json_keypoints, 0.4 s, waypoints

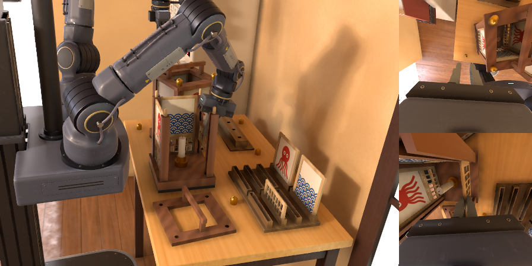R 441 -29 166, -26 1 -97, 96 -6 -26, 7. L 382 384 364, 1 0 -100, 0 -100 0, 20. Base. Camera -10 -1144 756, 32 84 -44, 94 -32 6
{"right": {"points": [472.3, -30.2, 282.4, 428.3, -28.2, 170.0, 454.5, -29.8, 163.0]}, "left": {"points": [381.2, 383.7, 483.6, 382.0, 363.7, 363.5, 382.0, 404.1, 363.6]}, "base": [0.0, 0.0, 0.000]}

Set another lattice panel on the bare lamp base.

{"right": {"points": [472.8, -31.2, 231.5, 427.9, -28.6, 119.5, 453.9, -30.2, 112.3]}, "left": {"points": [381.2, 383.8, 483.6, 381.9, 363.8, 363.5, 381.9, 404.2, 363.6]}, "base": [0.1, 0.0, 0.000]}
